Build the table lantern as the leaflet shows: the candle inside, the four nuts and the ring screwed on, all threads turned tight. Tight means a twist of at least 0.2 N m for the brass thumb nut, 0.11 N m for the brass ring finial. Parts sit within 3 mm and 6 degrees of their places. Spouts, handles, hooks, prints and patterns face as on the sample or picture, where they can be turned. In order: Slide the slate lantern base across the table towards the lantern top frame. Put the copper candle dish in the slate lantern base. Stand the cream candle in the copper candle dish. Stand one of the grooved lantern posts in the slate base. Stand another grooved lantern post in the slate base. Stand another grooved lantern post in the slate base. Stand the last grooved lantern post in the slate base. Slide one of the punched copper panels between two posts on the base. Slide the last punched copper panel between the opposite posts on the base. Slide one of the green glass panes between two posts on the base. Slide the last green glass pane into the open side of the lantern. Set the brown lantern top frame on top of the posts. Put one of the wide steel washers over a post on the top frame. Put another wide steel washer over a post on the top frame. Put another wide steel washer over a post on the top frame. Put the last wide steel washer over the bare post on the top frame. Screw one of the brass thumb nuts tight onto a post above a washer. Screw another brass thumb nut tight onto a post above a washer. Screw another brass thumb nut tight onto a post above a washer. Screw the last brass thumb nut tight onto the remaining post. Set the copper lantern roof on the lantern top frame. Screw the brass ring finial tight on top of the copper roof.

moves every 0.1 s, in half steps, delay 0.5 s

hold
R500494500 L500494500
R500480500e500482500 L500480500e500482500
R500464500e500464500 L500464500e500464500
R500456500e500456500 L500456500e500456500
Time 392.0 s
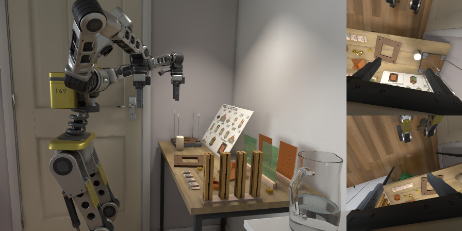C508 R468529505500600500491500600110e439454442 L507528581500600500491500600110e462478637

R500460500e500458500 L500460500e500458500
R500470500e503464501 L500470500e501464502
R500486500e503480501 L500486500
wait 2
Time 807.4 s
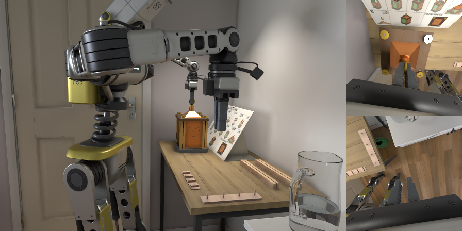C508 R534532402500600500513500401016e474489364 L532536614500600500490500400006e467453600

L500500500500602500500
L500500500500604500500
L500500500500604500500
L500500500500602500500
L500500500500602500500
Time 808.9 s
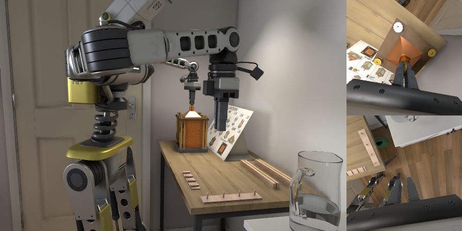C508 R534532402500600500513500401016e474489364 L532537614500600500450500587006e462466606

L500500500500456500500
L500500500500418500500
L500500500500400500500
L500498500500398500500e502490496
L501498502500398500500
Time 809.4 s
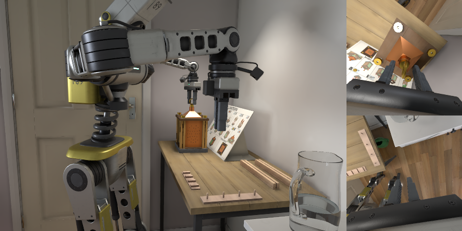C508 R534532402500600500513500401016e474489364 L532537614500600500450500586045e462466606

L500500500499398498500
L500502500500398500500
L500500500500398500500
L500500500500398500500
L500500500500398500500
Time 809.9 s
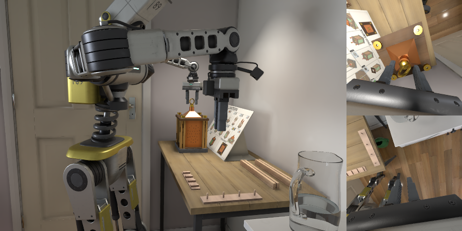C508 R534532402500600500513500401016e474489364 L532536614500600500403500523045e463463605

L500500500500398500500
L500500500500398500500
L500500500500398500500
L500500500500398500500
L500498500502398499500
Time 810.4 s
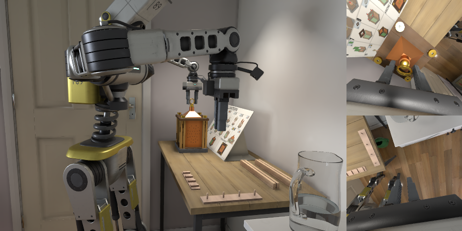C508 R534532402500600500513500401016e474489364 L532537615500600500420500440045e464458603

L502500499500404500500
L500500500500440500500
L500500500
hold
hold
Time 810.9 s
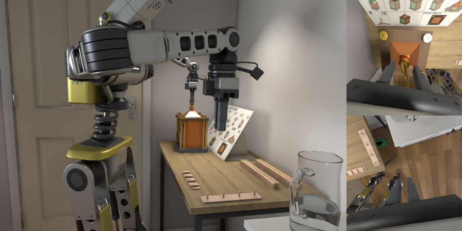C508 R534532402500600500513500401016e474489364 L532537615500600500516500401045e469450598

L500500500500500500460
L500500500500500500460
L500500500500500500466
hold
L500500500500508500500
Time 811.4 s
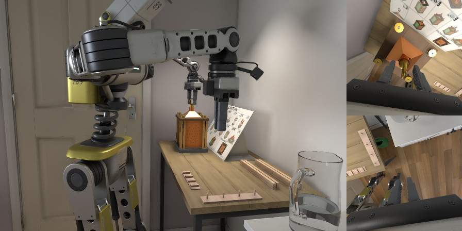C508 R534532402500600500513500401016e474489364 L532537614500600501550500413045e470448597

L500500500500544500500
L500500500500582500500
L500500500500598500500
L498500501500602500500
L498500501500602500500
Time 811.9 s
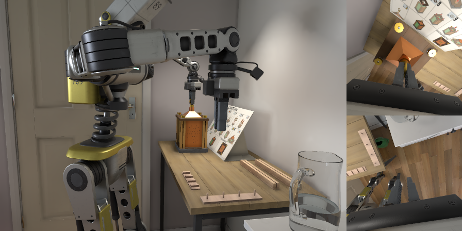C508 R534532402500600500513500401016e474489364 L532537614500600500549500413006e470448597

L498500501500602500500
L500500500500602500500
L500500500500602500500
L498500501500602500500
L498500501500602500500
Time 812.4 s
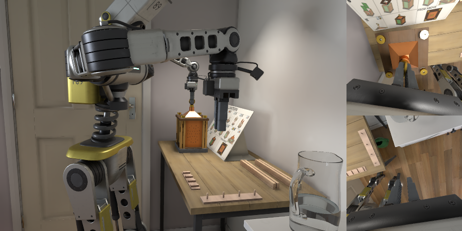C508 R534532402500600500513500401016e474489364 L532537614500600500462500408006e466455601

L500500500500602500500
L501500502500602500500
L501500502500604500500
L500500500500602500500
L500500500500602500500
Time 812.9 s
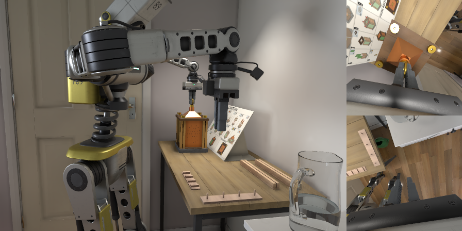C508 R534532402500600500513500401016e474489364 L532537614500600500402500480006e463461604

L500500500500596500500
L500500500500560500500
hold
hold
hold
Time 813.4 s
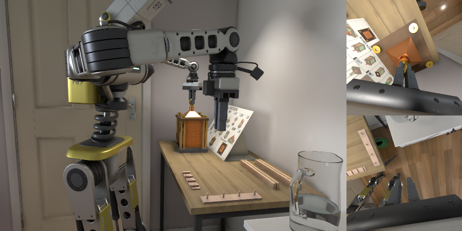C508 R534532402500600500513500401016e474489364 L532537614500600500422500563006e462464605

L500500500500500500539
hold
hold
hold
L500500500500476500500
L500500500500434500500e499496498
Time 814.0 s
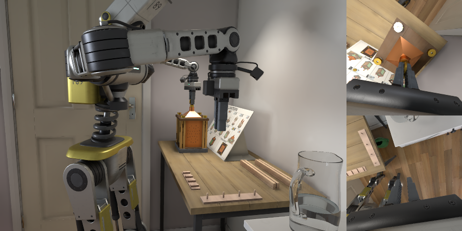C508 R534532402500600500513500401016e474489364 L532537614500600500450500587006e462466606

L500500500500408500500
L500500500500400500500
L500500500500398500500
L500500500500396500500
L500500500500396500500
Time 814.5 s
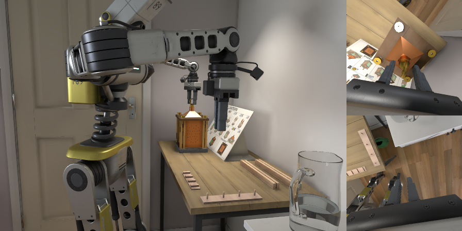C508 R534532402500600500513500401016e474489364 L532537614500600500444500583045e462466606

L500500500499398498500
L500500500500398500500
L500500500500398500500
L500500500500398500500e505484492
L500500500500398500500
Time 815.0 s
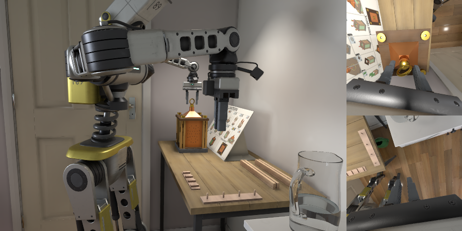C508 R534532402500600500513500401016e474489364 L532537614500600500400500493045e463461604

L500500500500398500500
L500498500500398500500
L500500500500398500500
L500500500500398500500
L500500500500422500500
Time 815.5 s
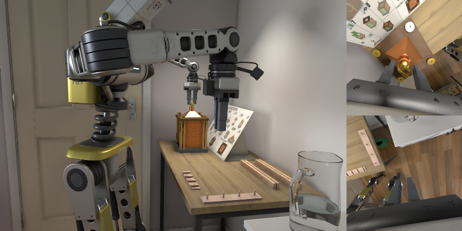C508 R534532402500600500513500401016e474489364 L532537615500600500442500419045e465457602

L500500500500462500500
hold
hold
L500500500500502500460
L499500498500502500460
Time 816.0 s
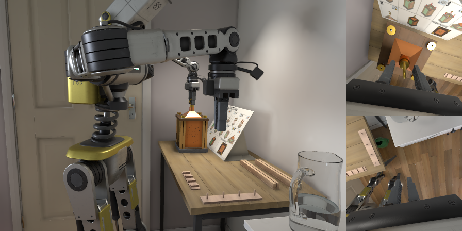C508 R534532402500600500513500401016e474489364 L532537615500600500535500406045e469450598

L499500498500500500466
L500500500
L500500500500508500500
L500500500500544500500
L500500500500582500500
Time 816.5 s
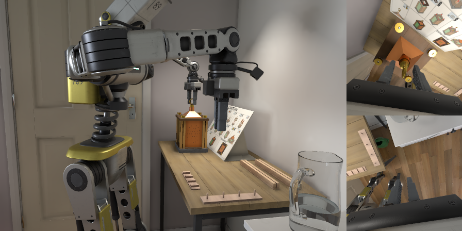C508 R534532402500600500513500401016e474489364 L532537615500600500550500413019e469449597

L500500500500600500500
L500500500500602500500
L500500500500602500500
L500500500500602500500
L500500500500602500500
